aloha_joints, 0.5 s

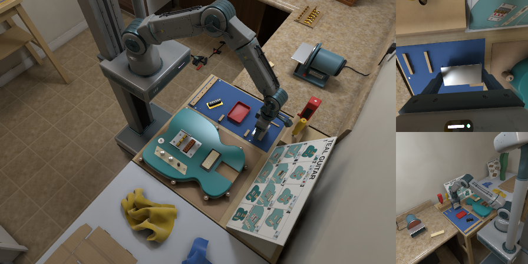R joints -15 57 -15 78 17 48 -4, 672 66 42, 0 0 -100, -1 -100 0, 90. Torso joints 608. Base. Camera 747 -555 988, -28 41 -87, 82 58 1
[-0.264, 0.989, -0.262, 1.354, 0.294, 0.840, -0.075, 0.82, 0.608, 0.000, 0.000, 0.000]

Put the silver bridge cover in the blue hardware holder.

[-0.254, 1.042, -0.248, 1.342, 0.301, 0.797, -0.079, 0.73, 0.608, 0.000, 0.000, 0.000]
